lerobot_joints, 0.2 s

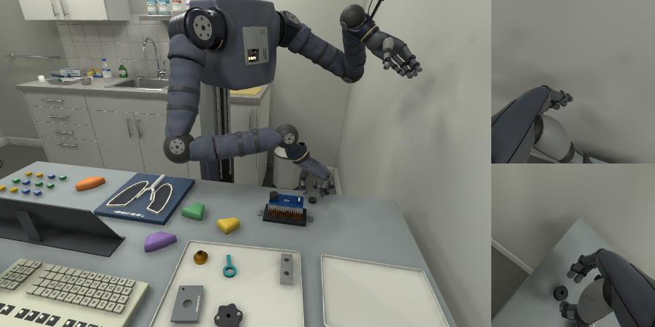R joints 11 25 -47 110 16 -62 16, 421 -48 46, 0 0 -100, 81 59 0, 38, tips 15 20 124, 24 73 125, 6 74 125, -10 41 66, -21 39 60. L joints 51 38 -36 134 24 -113 126, 531 183 420, 60 -45 -66, -50 -86 13, 96, tips 15 12 123, 21 -106 124, 4 -106 125, -13 -107 122, -28 -104 102. Torso joints 855. Base. Camera 758 -741 535, -60 65 -46, 73 68 0
{"right_j1.pos": 10.9, "right_j2.pos": 25.5, "right_j3.pos": -46.7, "right_j4.pos": 109.6, "right_j5.pos": 16.0, "right_j6.pos": -61.9, "right_j7.pos": 15.8, "right_grip.pos": 40, "right_thumb_x.pos": 14.5, "right_thumb_y.pos": 20.3, "right_thumb_z.pos": 124.0, "right_index_x.pos": 23.5, "right_index_y.pos": 73.5, "right_index_z.pos": 125.2, "right_middle_x.pos": 6.0, "right_middle_y.pos": 73.6, "right_middle_z.pos": 125.2, "right_ring_x.pos": -9.8, "right_ring_y.pos": 40.5, "right_ring_z.pos": 66.4, "right_little_x.pos": -21.0, "right_little_y.pos": 38.7, "right_little_z.pos": 59.6, "left_j1.pos": 50.8, "left_j2.pos": 37.9, "left_j3.pos": -36.2, "left_j4.pos": 133.8, "left_j5.pos": 24.2, "left_j6.pos": -112.8, "left_j7.pos": 125.5, "left_grip.pos": 100, "left_thumb_x.pos": 15.0, "left_thumb_y.pos": 12.0, "left_thumb_z.pos": 123.1, "left_index_x.pos": 21.1, "left_index_y.pos": -105.6, "left_index_z.pos": 124.2, "left_middle_x.pos": 4.0, "left_middle_y.pos": -106.2, "left_middle_z.pos": 125.3, "left_ring_x.pos": -12.6, "left_ring_y.pos": -106.9, "left_ring_z.pos": 121.5, "left_little_x.pos": -28.2, "left_little_y.pos": -104.4, "left_little_z.pos": 102.2, "t1.pos": 855.2, "forward.pos": 0.0, "left.pos": 0.0, "turn_left.pos": 0.0}

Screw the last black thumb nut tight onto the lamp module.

{"right_j1.pos": 9.9, "right_j2.pos": 24.9, "right_j3.pos": -47.2, "right_j4.pos": 105.9, "right_j5.pos": 14.9, "right_j6.pos": -57.9, "right_j7.pos": 15.3, "right_grip.pos": 40, "right_thumb_x.pos": 14.6, "right_thumb_y.pos": 20.8, "right_thumb_z.pos": 124.0, "right_index_x.pos": 23.6, "right_index_y.pos": 72.9, "right_index_z.pos": 125.2, "right_middle_x.pos": 6.0, "right_middle_y.pos": 73.0, "right_middle_z.pos": 125.2, "right_ring_x.pos": -9.8, "right_ring_y.pos": 40.5, "right_ring_z.pos": 65.9, "right_little_x.pos": -20.8, "right_little_y.pos": 38.7, "right_little_z.pos": 59.7, "left_j1.pos": 50.7, "left_j2.pos": 38.0, "left_j3.pos": -36.2, "left_j4.pos": 133.9, "left_j5.pos": 24.3, "left_j6.pos": -112.8, "left_j7.pos": 125.5, "left_grip.pos": 100, "left_thumb_x.pos": 15.0, "left_thumb_y.pos": 12.0, "left_thumb_z.pos": 123.1, "left_index_x.pos": 21.1, "left_index_y.pos": -105.6, "left_index_z.pos": 124.2, "left_middle_x.pos": 4.0, "left_middle_y.pos": -106.2, "left_middle_z.pos": 125.3, "left_ring_x.pos": -12.6, "left_ring_y.pos": -106.9, "left_ring_z.pos": 121.5, "left_little_x.pos": -28.2, "left_little_y.pos": -104.4, "left_little_z.pos": 102.2, "t1.pos": 855.2, "forward.pos": 0.1, "left.pos": 0.0, "turn_left.pos": 0.0}
